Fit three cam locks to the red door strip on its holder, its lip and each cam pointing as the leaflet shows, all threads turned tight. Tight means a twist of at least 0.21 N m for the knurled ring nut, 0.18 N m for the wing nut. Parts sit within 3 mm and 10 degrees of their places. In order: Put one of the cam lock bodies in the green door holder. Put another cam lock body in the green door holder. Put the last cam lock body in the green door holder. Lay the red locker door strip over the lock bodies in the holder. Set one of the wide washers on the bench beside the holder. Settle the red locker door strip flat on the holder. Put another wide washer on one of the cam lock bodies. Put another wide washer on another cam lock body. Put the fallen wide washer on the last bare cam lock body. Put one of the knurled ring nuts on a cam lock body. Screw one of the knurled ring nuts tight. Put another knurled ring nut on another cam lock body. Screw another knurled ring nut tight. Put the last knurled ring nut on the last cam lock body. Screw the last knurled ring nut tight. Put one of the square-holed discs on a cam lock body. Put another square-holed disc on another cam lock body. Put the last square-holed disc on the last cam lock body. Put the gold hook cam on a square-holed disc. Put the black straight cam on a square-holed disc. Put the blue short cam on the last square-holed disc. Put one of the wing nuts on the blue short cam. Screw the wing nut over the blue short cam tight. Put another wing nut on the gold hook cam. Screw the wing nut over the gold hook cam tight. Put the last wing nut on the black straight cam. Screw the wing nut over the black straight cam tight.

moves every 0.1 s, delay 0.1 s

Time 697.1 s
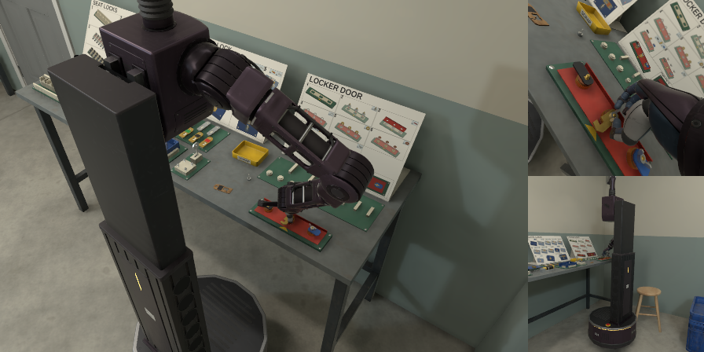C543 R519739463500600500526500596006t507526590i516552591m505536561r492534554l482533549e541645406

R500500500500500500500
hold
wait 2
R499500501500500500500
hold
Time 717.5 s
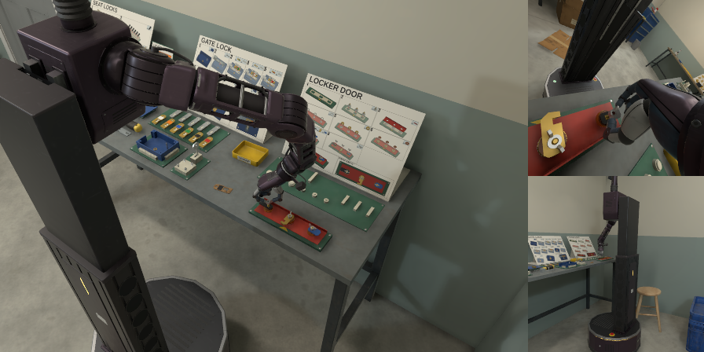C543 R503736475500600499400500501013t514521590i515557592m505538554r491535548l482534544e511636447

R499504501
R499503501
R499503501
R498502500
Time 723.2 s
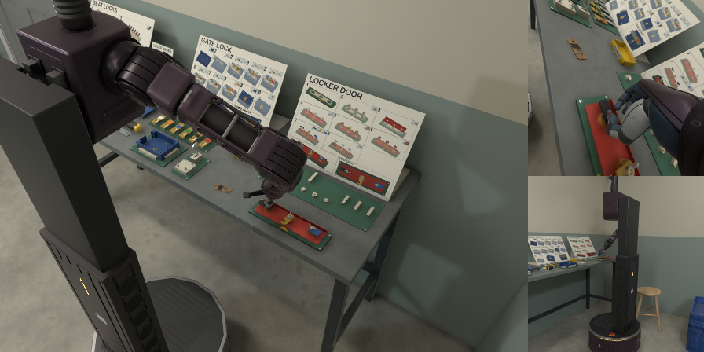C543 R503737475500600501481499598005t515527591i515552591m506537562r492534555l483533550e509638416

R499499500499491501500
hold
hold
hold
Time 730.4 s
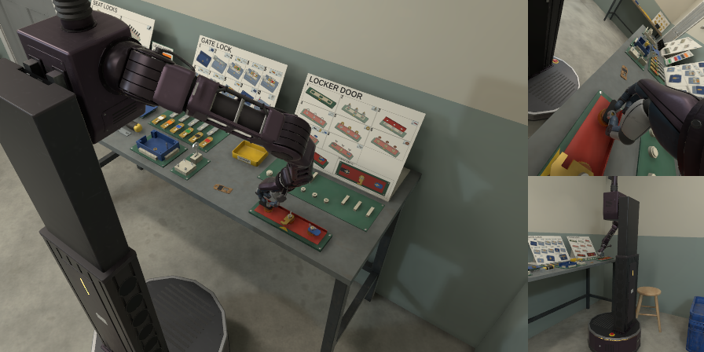C543 R503739475500600500444500583006t513526590i515552592m506537562r492533556l482533550e511638427

R499499499501565500500
R499499499501565500500
R499499498500565500500t503502500
R499500498500565500500t503503499e470528470
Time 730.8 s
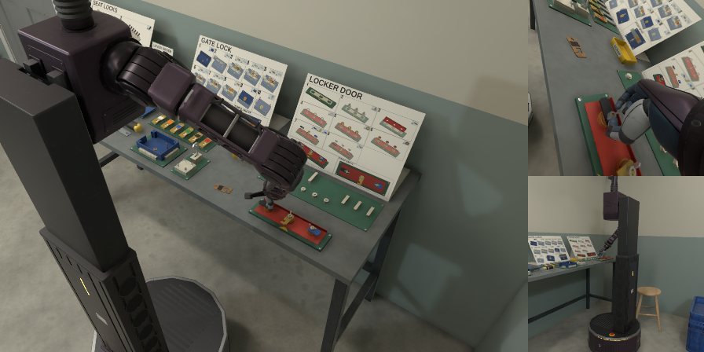C543 R504739475499600500518500598006t513525591i515552592m506537562r492533556l482533550e504643410

R498500499500565500500
R498499500501561499500t503502499
R497499500501541499500
R498499501500514499500
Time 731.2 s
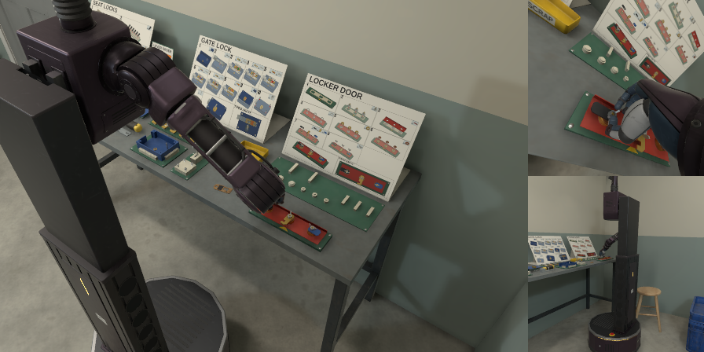C543 R503739474499600501582500558005t514527591i515552592m506537562r492533556l482533550e494654406

R499500502500481499500e510489500
R499500503500456500500
R500498503500441500500
R499496502500437500500t501501499
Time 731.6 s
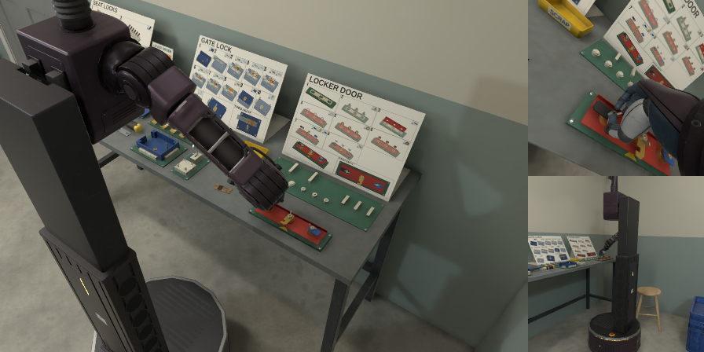C543 R503739475500600500546500589004t516527590i515552592m506537562r492533556l482533550e499647407

R498494502500438500500
R499493502500439500500t499500500
R500494502500439500500t498499500e524476547
R500495501499438501500
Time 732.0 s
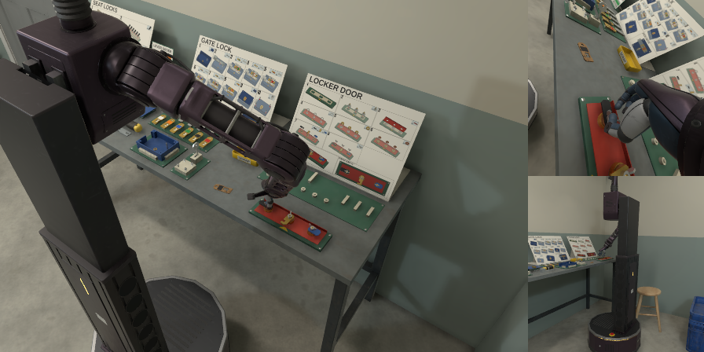C543 R503737476501600501465499594004t516528590i515552592m506537562r492533556l482533550e510637420

R499497499498435501500
R499498499499434500500
R498499499499435500500t500499501
R498499500499435500500
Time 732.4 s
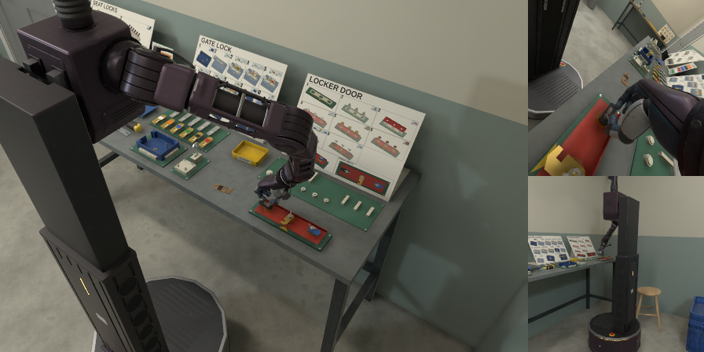C543 R502736475500600501405499531005t515527590i515552592m506537562r492533556l482533550e512636438

R498499501499435499500
R498499500499435499500
R498501500499435499500
R498503500499438500500
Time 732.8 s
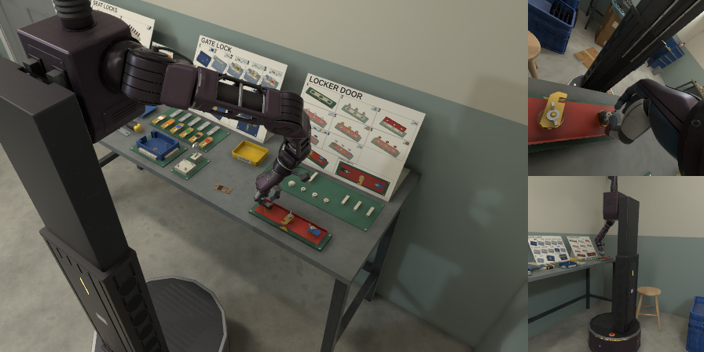C543 R502736475500600500416500446006t515526591i515552592m506537562r492533556l482533550e509637455

R498506500499455500500
R498508500500477500500
R498506500500492499500
hold
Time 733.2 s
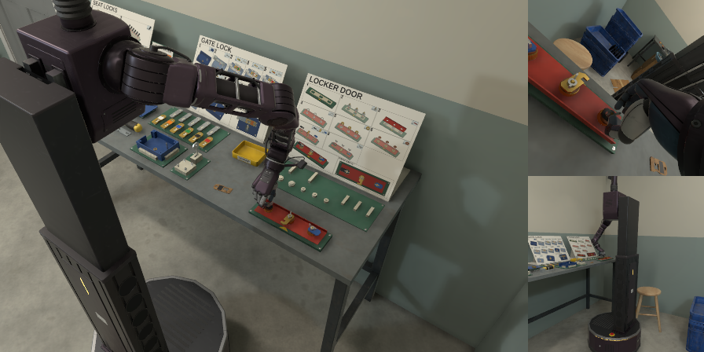C543 R502739475500600500444500417006t515526591i515552592m506537562r492533556l482533550e505639462

hold
hold
hold
R499500501500525500500
R500500501500550500500
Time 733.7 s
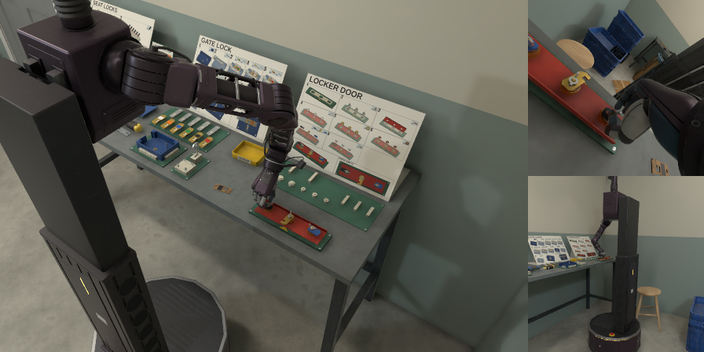C543 R502739475501600500437500423006t515526591i515552592m506537562r492533556l482533550e506639461

R501500500500563500500
R500499500501565500500
R500499501501565500500
R500499501501565500500t500501499
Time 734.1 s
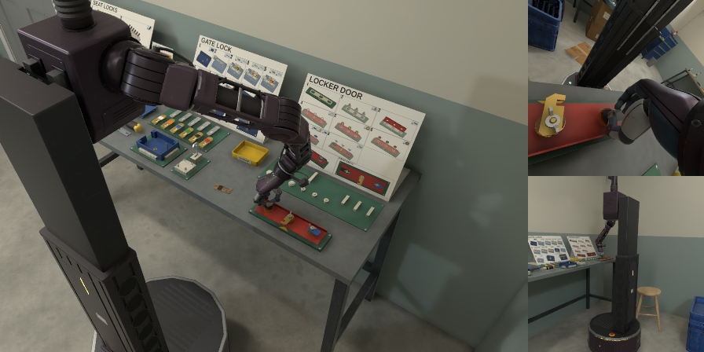C543 R502739475500600499400500499006t514526591i515552592m506537562r492533556l482533550e509640446

R501499501501565500500i500501500
R501499500501565500500
R501499500501565500500
R500499500501565500500t502501500
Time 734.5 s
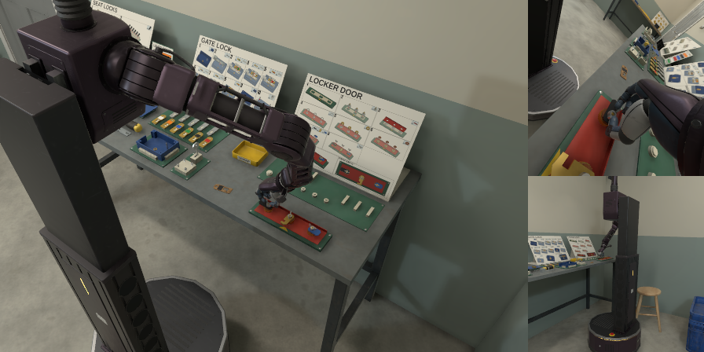C543 R503739475500600500436500576007t513525590i515553592m506537562r492533556l482533550e511638427

R499499500501565500500
R499499499500565500500t502502499i499499500
R499499498500564500500t502502499i500499500
R499499498500565500500t502505498i501496498m500500499r500500499l500500499e468529468
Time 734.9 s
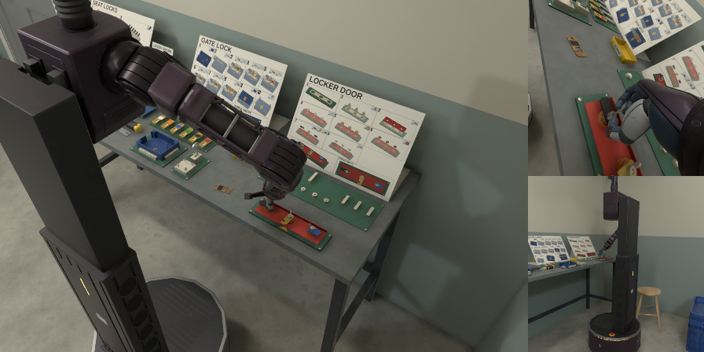C543 R504739475500600499518501598007t513525591i515553592m506537562r492533556l482533550e503644410

R499499498501566500500t502502500i500499500m500500501r500501500l500500499
R498499500501561499500i500501500l500501500e473531497
R498499500500541499500t502501500l500500501
R499499501500514499500t503501500
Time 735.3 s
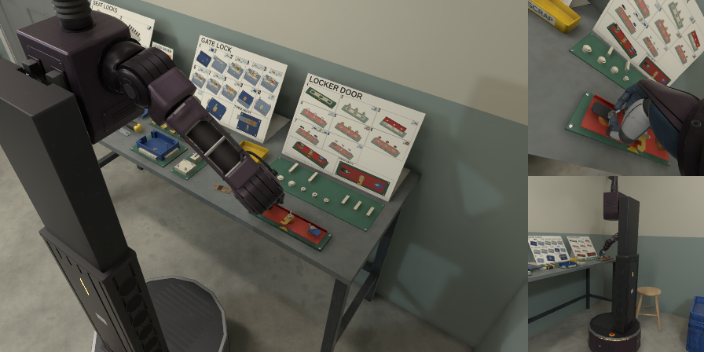C543 R503739474499600500582500558006t513526591i515553591m506537563r492534555l482533550e493655406

R500500502500481499500
R500499502500455499500r500499500
R499498502500441500500
R498496502500438501500
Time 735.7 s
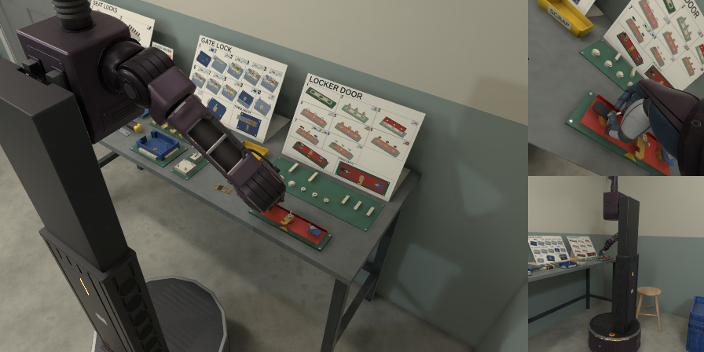C543 R503739475500600500546500589005t516527591i515553591m506537563r492534556l482533551e499648406

R499495502500441501500t499500500
R500494502501446500500t499499500
R500494502501445500500e524477543
R499495501500441500500
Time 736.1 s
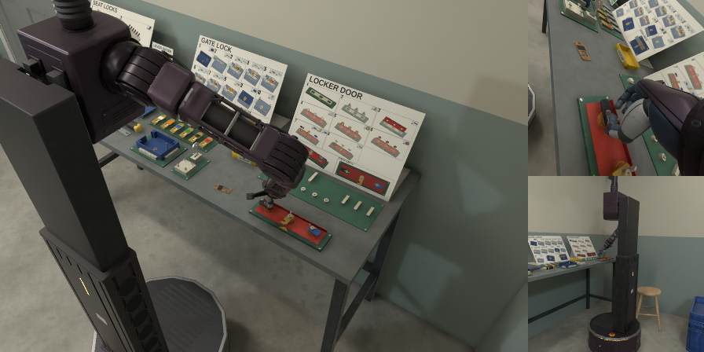C543 R503737476500600502470498595006t515526591i515553591m506537563r492533556l482533551e510637419

R499496499498437500500
R499498499498435500500
R499499500498435500500
R499499500499435499500
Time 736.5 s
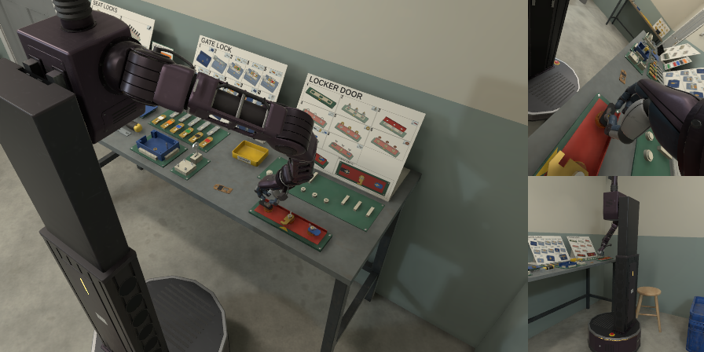C543 R502736475499600501407499538006t515526591i515553591m506537563r492533556l482533551e512636437

R498499500499435499500
R498499500499435499500
R498501500499435500500
R498502500499436500500e488505532
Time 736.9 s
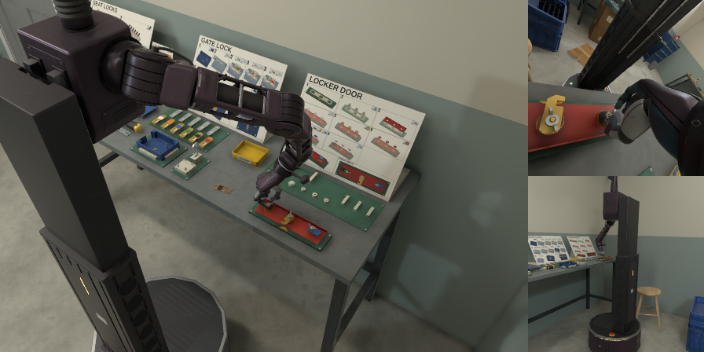C543 R502736475500600500412500452006t515526591i515553591m506537563r492533556l482533551e509638455

R499504500499449499500
R499507500500471499500
R498507500500489500500
hold
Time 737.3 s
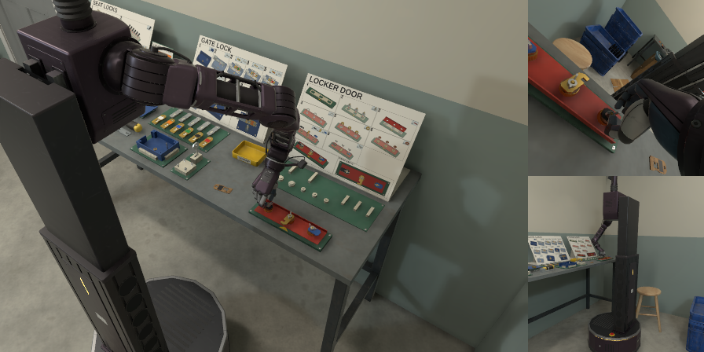C543 R502739474499600500444499417006t515526591i515553591m506537563r492533556l482533551e506640461

R498501501
hold
hold
R499500501500525499500
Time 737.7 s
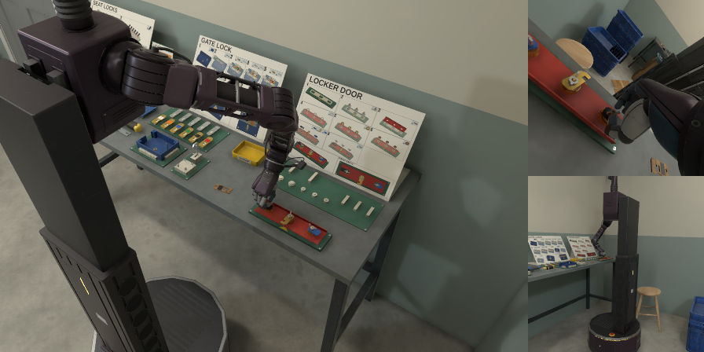C543 R502739475499600500444499417006t515526591i515553591m506537563r492533556l482533551e505640461

R500500501500549499500
R500499500500563500500
R500499500501565500500
R500499501500564500500i500499500
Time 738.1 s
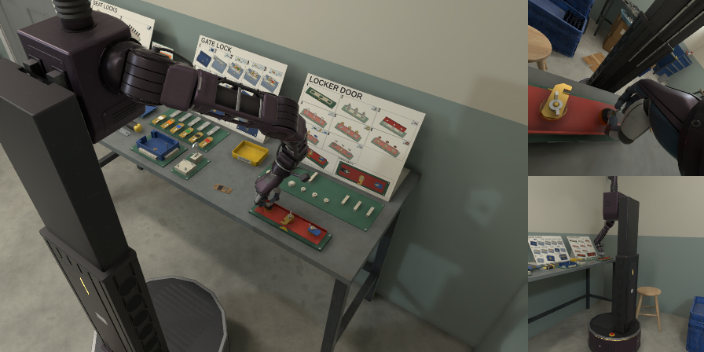C543 R502739475500600500403500478007t514526591i515553591m506537563r492533556l482533551e508642449

R500499501500564500500
R500499501501564500500
R501499500501565500500t500502499i499499500
R501499499501565500500
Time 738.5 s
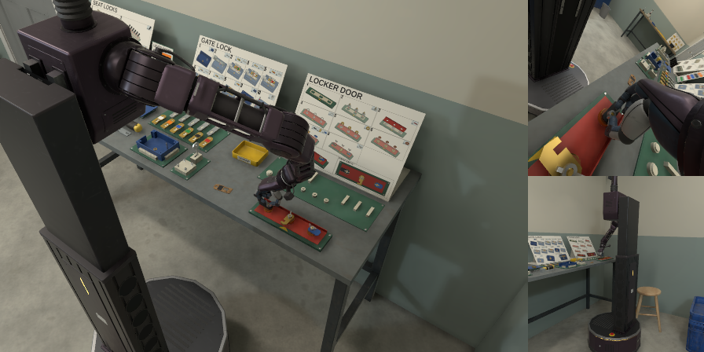C543 R503739475500600500421500561007t514525591i515553591m506537563r492533556l482533551e511640431

R500499499501565500500
R499499500501564500500
R499499499500565500500t502502499
R499499498500565500500
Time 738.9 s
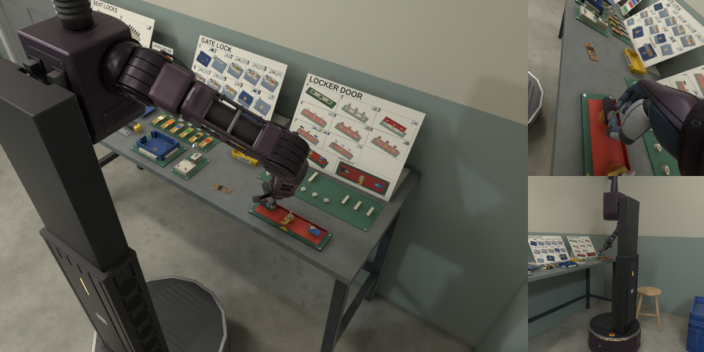C543 R503739475500600500497500600007t513525590i515552592m506537563r492533556l482533551e506641414

R499499498500564500500
R499499499500565499500t503503500e472529486
R498499500500562499500i500501500
R498499500501540499500t503502500
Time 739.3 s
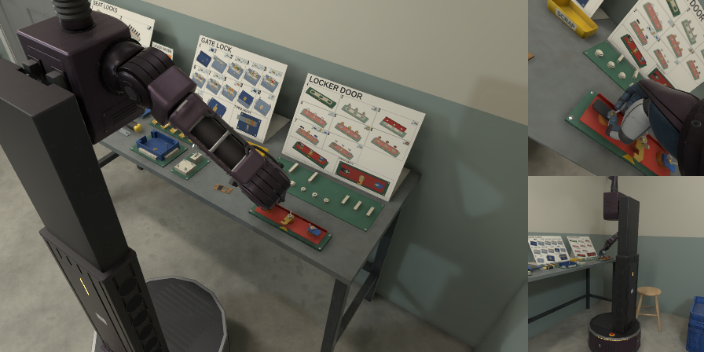C543 R504739474499600500574501567006t514526591i515552592m506537563r492533556l482533551e496652407

R498500501501514499500
R499500502500481499500
R499499503500455500500i500499500
R499498503500440500500
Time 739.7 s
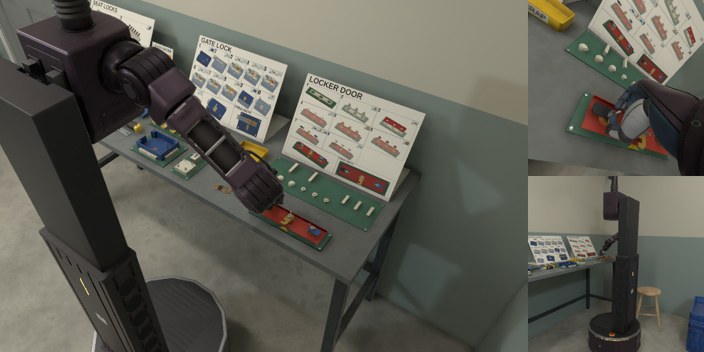C543 R503739474500600500564500577005t516527591i515553592m506537563r492533556l482533551e497650406

R499496503500436500500
R498494503500437500500t499500500
R499493502500438500500t499499500
R501494501500438500500t498499500e524477546
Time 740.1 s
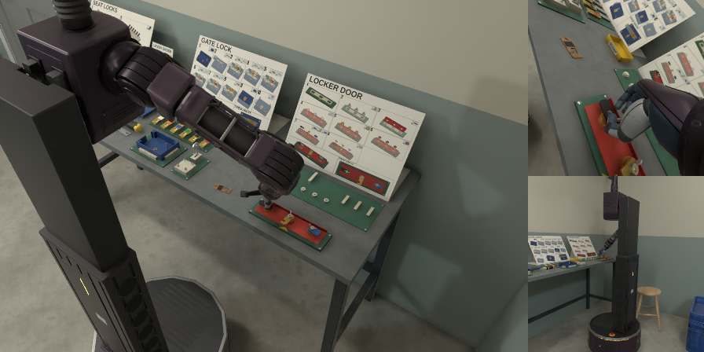C543 R502738475500600501483500599004t516527590i515552592m506537563r492533556l482533551e508639416

R501495500499436500500
R499497498498435500500t499499500
R498498499499434500500
R498499500499435500500
